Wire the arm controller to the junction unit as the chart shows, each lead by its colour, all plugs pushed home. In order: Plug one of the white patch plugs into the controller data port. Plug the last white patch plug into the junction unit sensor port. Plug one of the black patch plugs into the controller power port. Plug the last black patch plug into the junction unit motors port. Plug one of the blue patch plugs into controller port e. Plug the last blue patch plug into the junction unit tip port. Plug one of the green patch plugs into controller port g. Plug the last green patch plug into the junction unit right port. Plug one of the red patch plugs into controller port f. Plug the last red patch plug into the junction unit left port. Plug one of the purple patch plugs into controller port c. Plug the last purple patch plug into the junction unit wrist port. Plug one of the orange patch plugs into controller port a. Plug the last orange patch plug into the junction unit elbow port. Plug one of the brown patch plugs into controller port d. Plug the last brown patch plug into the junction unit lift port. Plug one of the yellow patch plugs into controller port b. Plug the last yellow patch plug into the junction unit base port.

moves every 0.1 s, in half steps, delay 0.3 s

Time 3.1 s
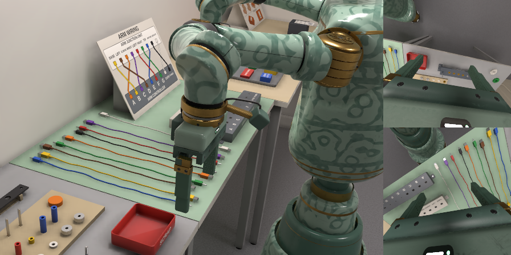C527 R522624576508597479430490429110e560565647 L509607408501600500463500407110e507566479

R502484467466570468500e515492521
R495478466466576462500e516494522
R485472469465582457500e516496522
R474470474461586452500e516496522
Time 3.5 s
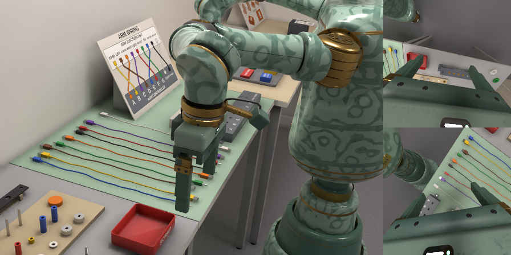C527 R523622570511590457407494464110e562564649 L509607408501600500463500407110e507566479

R463466483459590445500e518494523
R449462495457594441500e519490521
R439460510454596437500e519492521
R431464524452598433500e521494523
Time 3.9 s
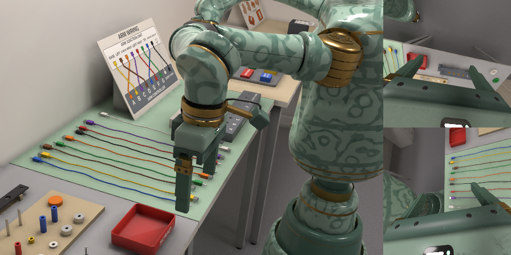C527 R518615563500569427411534532110e566562655 L509607408501600500463500407110e507566479

R422470542449600431500e521496523
R418476561445598433500
R419486580442598433500
R424498598441598435500
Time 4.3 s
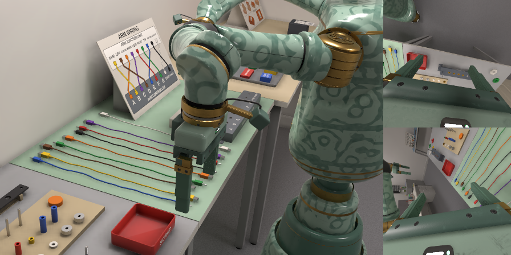C527 R502608568470548418480581555110e571560660 L509607408501600500463500407110e507566479

R430508612442598437500
R443518622441596442500
R458526628441596449500
R475534633443592456500e520498517
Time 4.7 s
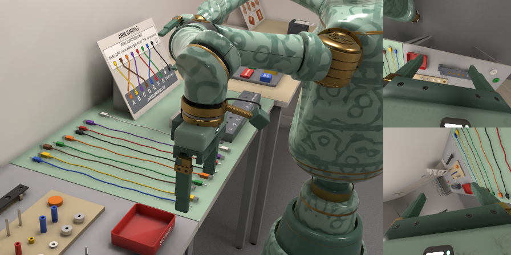C527 R487607586438539432545589511110e575560663 L509607408501600500463500407110e507566479

R489540633447588461500e519494514
R503540628453584466500e517492510 Le500500500
R517542619457580471500e517490510
R526542606461576476500e513496509
